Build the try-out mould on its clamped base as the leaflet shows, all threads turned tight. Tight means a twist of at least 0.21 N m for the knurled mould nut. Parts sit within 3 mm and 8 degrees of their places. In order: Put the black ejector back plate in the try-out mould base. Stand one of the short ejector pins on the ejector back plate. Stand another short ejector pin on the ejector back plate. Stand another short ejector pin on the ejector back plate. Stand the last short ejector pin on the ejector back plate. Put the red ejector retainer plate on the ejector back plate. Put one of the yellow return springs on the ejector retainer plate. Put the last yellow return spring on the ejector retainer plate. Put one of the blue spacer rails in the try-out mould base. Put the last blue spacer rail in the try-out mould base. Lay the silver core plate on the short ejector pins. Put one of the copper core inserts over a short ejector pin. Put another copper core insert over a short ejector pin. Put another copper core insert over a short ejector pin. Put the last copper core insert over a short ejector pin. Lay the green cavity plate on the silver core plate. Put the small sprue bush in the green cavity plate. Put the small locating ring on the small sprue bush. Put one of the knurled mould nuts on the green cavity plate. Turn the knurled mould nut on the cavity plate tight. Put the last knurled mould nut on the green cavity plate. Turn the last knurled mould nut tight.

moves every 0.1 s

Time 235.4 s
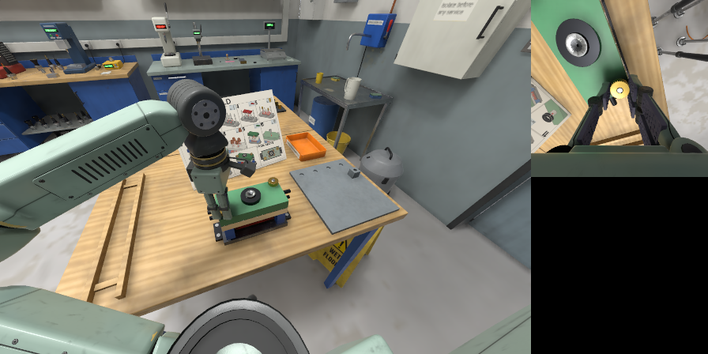C542 R474587321500600500486500401028e409550261

R501500500500558500500e500500501
R501500500500559500500e501496497
R501500499500559500500e501496497
R501500499500559500500e499501500
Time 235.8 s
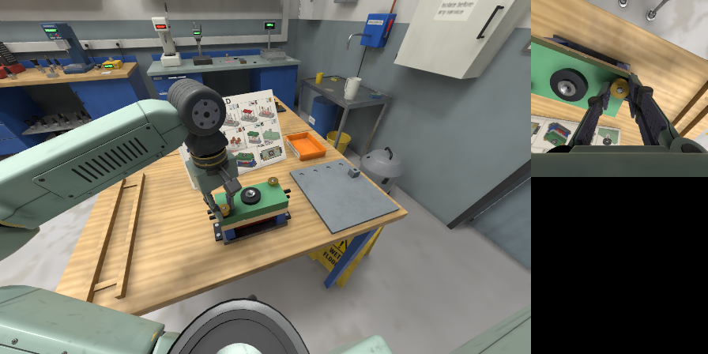C542 R474587321500600500417500444028e410549261

R501500499501559500500e499503502
R501500499501559500500e500501501
R501500499500556500500e498508506
R500500499500545500500
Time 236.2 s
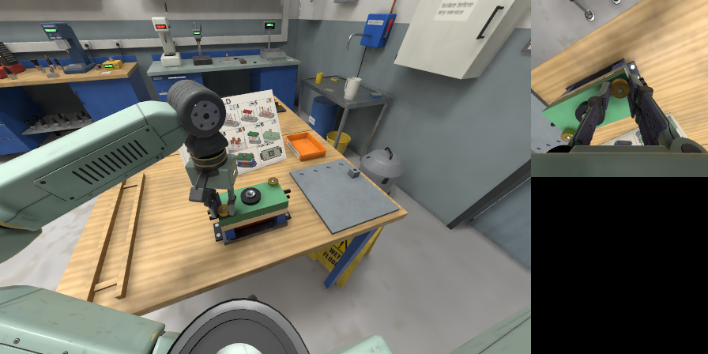C542 R474588320501600500403500523028e409551262

R500500499500529500510
R500500500500514500508
R500500500500505500500
R500500500
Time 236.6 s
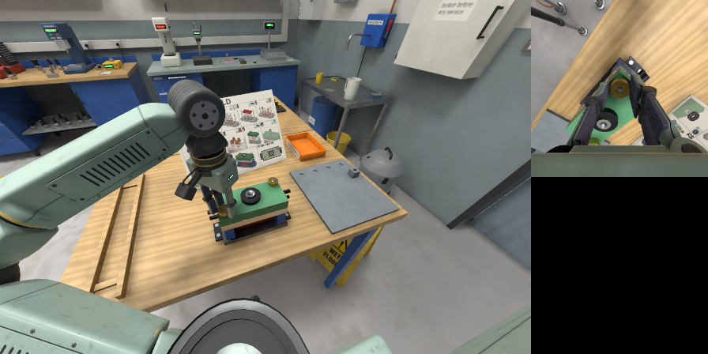C542 R474588320501600500412500548036e408556265

R500500500500496500500
R500500500500476500500e503483489
R500500500500455500500
R500499500500445500500e510464477
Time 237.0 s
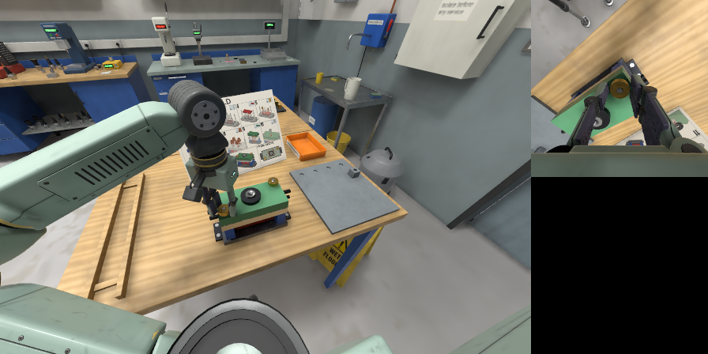C542 R474588320500600500402500519036e409550261

R500499500500441500500
R500500500500441499500e508477485
R500500500500441499500e502495496
R500500501500442499500e499502501
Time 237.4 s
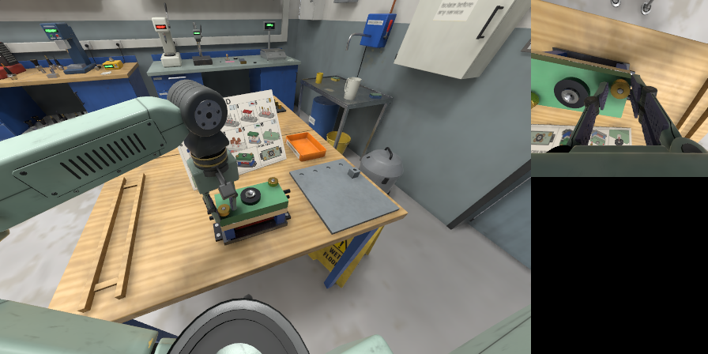C542 R474587320500600500420500440036e412541255

R500500501500441499500e498504503
R500500500500441500500e500501501
R500500500500440500500e501498499
R500500500500441500500e501498499
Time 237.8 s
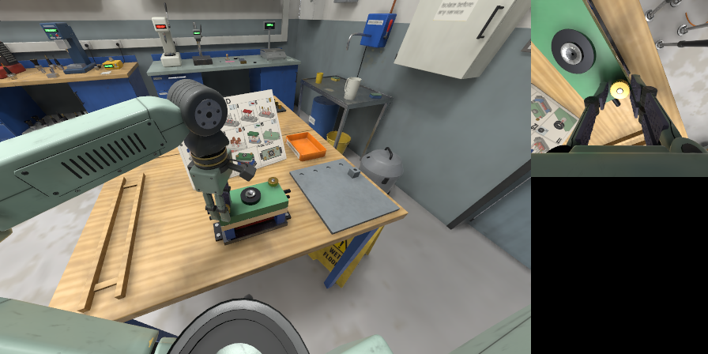C542 R474587321500600500492500400036e413541256

R500500500500441499500e500499499
R499500500500441499500e499503501
R499500500500442500500e500500500
R500500500500442500500e501498499
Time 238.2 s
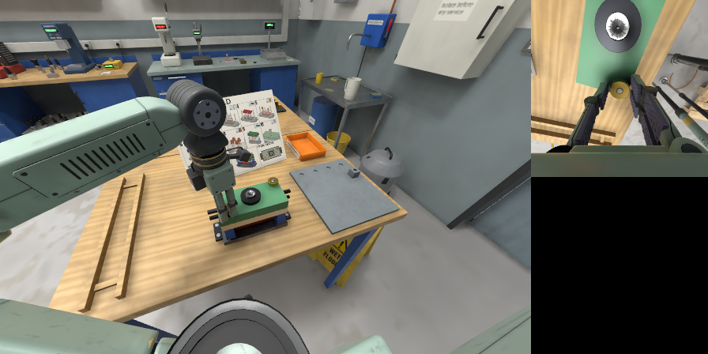C542 R474587321500600500568500427036e412541255

R500500500500442500500e500499499
R500500500500441499500e499503501
R500500500500442499500e499503501
R500500500499441499500e501497498
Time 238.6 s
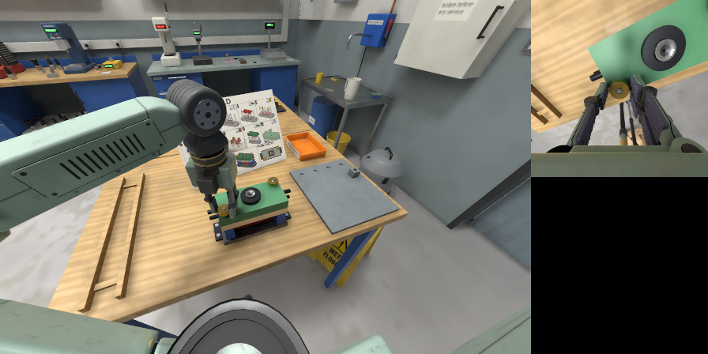C542 R474587321500600501600500501036e412541255

R500500499499441500500e500499499
R499500499500441500500e500500500
R500500500500442500500e499501500
R500500500500440500500e500499500
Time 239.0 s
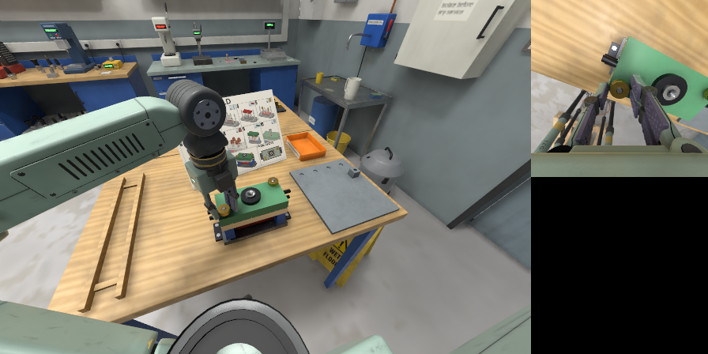C542 R474587320500600500566499576036e413541255

R500500500500442500500e499503502
R500500500500442500500e502496497
R500500500500444499500e504491494
R500500499500455499500e502494496
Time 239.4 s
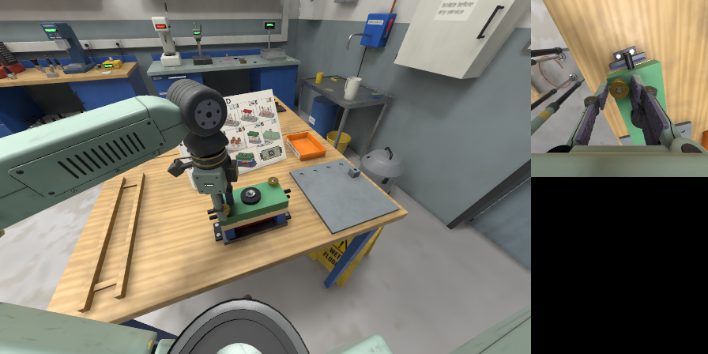C542 R474587320500600501489499599036e413539254

R501500499500472499500
R500500500500487500500
hold
hold
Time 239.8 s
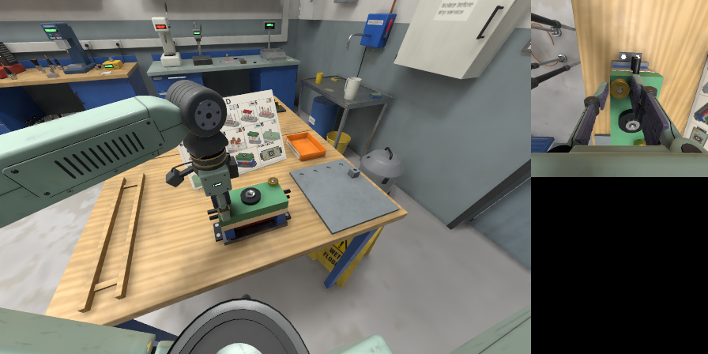C542 R474587320500600501464499593036e414537253

R500500500500500500500
hold
hold
R500500500500500500487
hold
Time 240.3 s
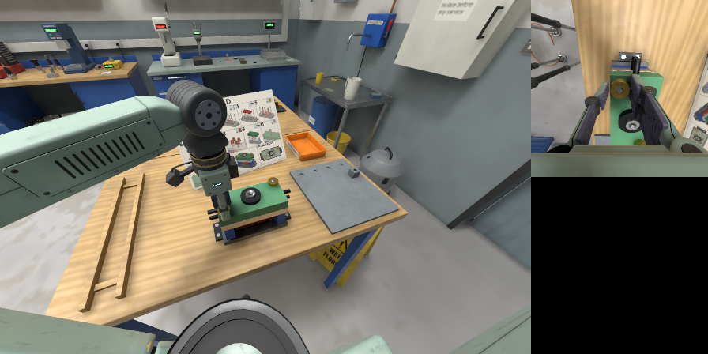C542 R474587320500600501463499593032e414537253

hold
hold
hold
R500500500500500500493
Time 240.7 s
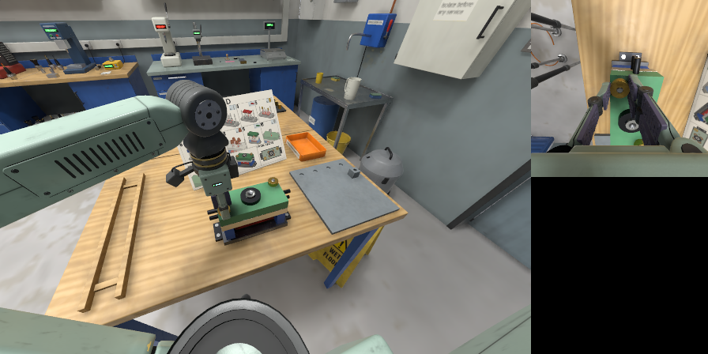C542 R474587320500600501464499593028e414537253

R500500500500504500500
R500500500500523500500e493517510
R500500500500545500500
R499500500500556500500
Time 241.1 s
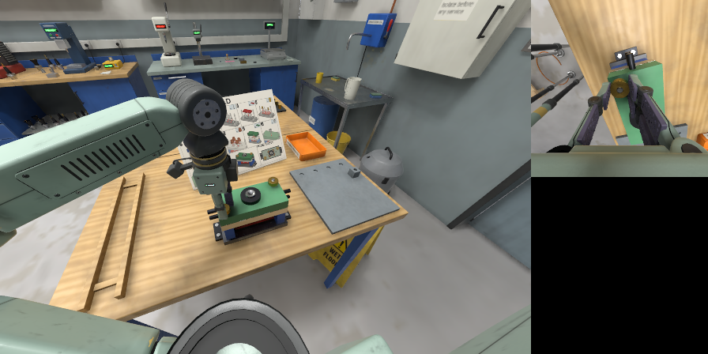C542 R474587320500600500504500600027e412543256

R499500500500559500500e492523516
R500500501500558500500e497509507
R500500501500559500500e499504504
R500500501500560501500e498504503
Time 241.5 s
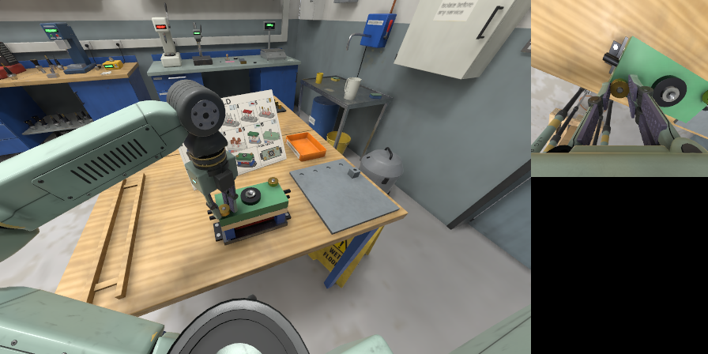C542 R474587320501600500577500564027e409550261

R500500501501559501500e500501501
R500500501501560500500e500499500
R500500501500558500500e501495498
R501500501500559500500e501497500
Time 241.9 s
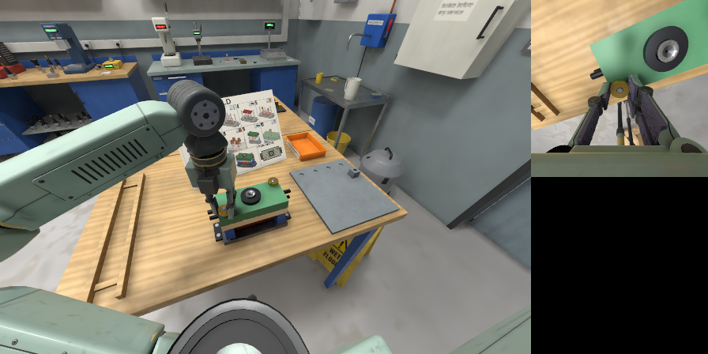C542 R474588320500600500599500485027e409550261

R501500501501558500500e500501501
R501500501501559500500e500501501
R501500501501559500500e500499500
R501500501501558500500e500501502
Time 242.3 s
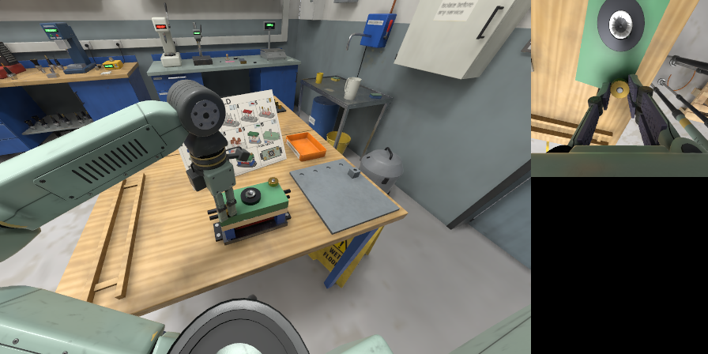C542 R474588320500600500555500417027e409550261

R502500501501558500500e500503503
R502500500501558500500e500500501
R502500500501559500500e501495497
R502500500501559500500e501495497
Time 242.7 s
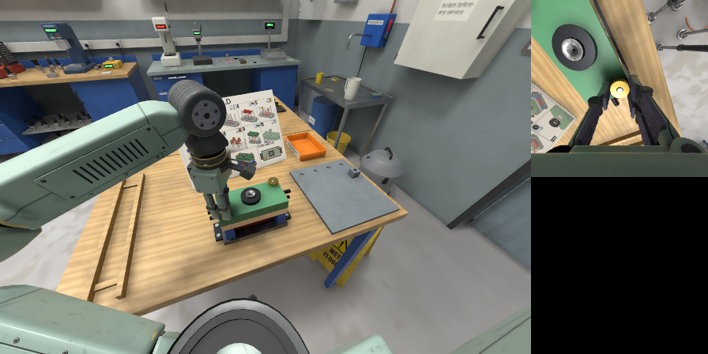C542 R474588321500600500475500403027e409550261

R502500500501559500500e500501500
R502500500500558500500e498504502
R501500499500558500500e500501500
R501500499500559500500e500499499
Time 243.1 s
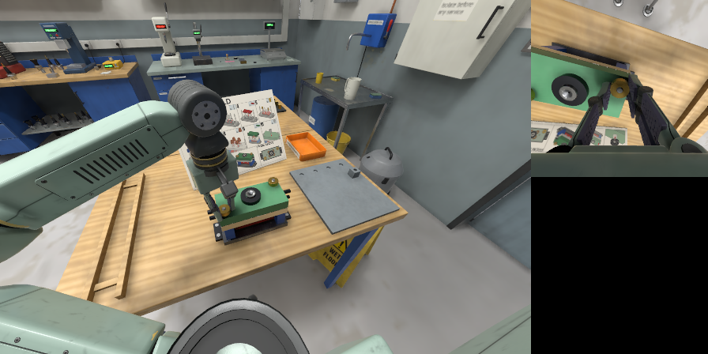C542 R474588320500600500412500453027e409550261

R501500499500559500500e501496497
R501500499500558500500e499503502
R501500499500556500500e498508505
R501500499500544500500e499504503
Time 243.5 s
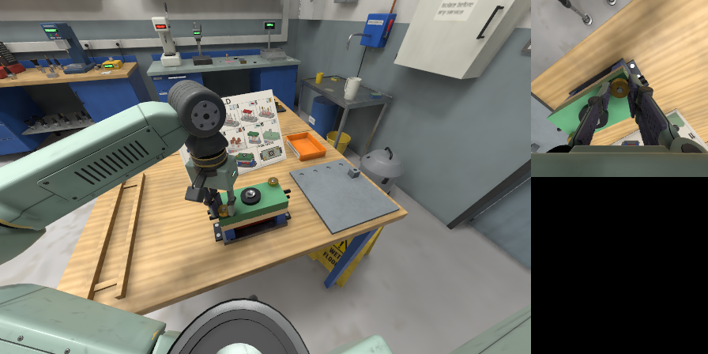C542 R474588320500600500405500531027e409552262

R500500499500529500510
R500500499500514500508
hold
hold
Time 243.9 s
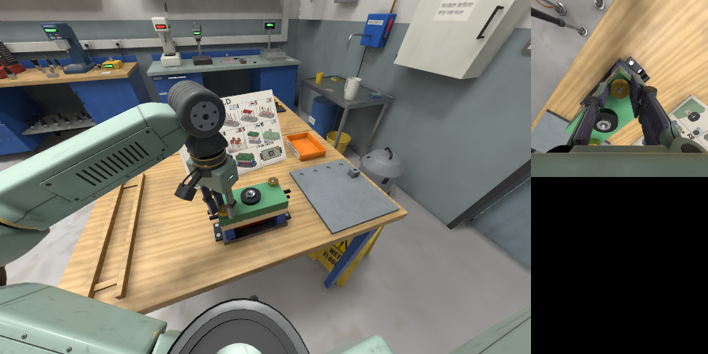C542 R474588320501600500412501548036e409553263

R500500500500496500500
R500500500500477500500e504483490
R500500500500457500500
R500500500500446500500
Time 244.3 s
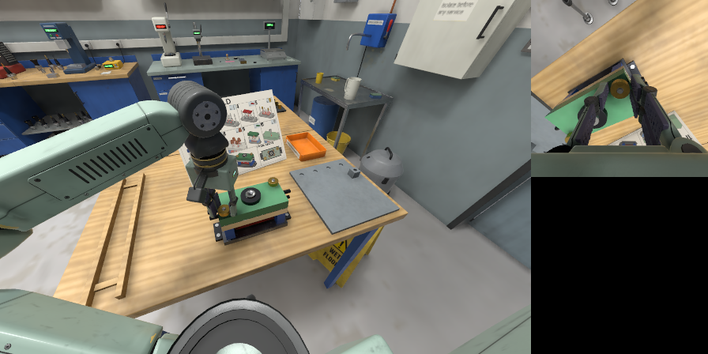C542 R474588320500600500400500509036e410547259

R500500500500443500500e508477486
R500500501500442499500e504489493
R500500501500442499500e502495497
R500500501500443499500e501497498
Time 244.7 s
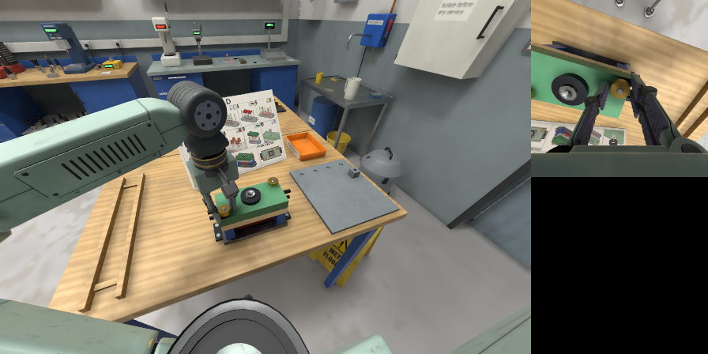C542 R474588320500600500419501442036e412541255

R500500500500442500500e500499500
R500500500500442500500e498504503
R500500500500443500500e499504503
R500500500500443499500e500499499
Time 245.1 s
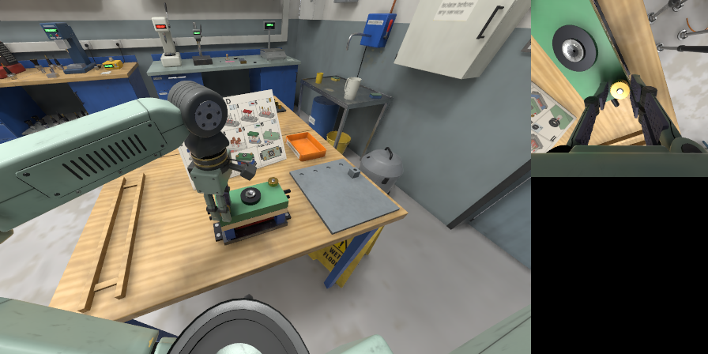C542 R474588321500600500498500400036e412541256

R500500500500442499500e501496497
R499500500500443500500e500499500
R499500500499443500500e499503503
R500500500500442499500e499504502
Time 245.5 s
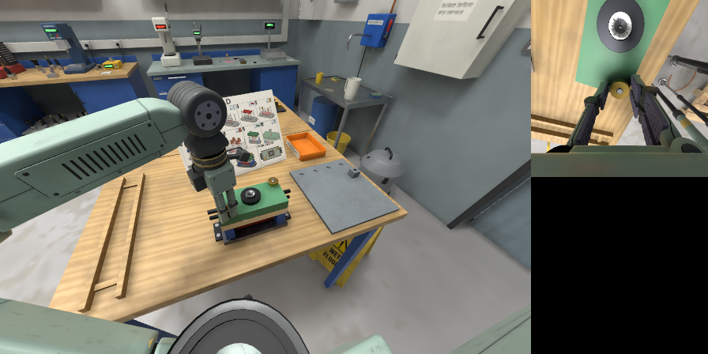C542 R474588321500600500571500430036e412541255

R500500500500442499500e500499499
R500500500500442500500e501497498
R499500500499442500500e501499500
R500500500500442500500e498504502
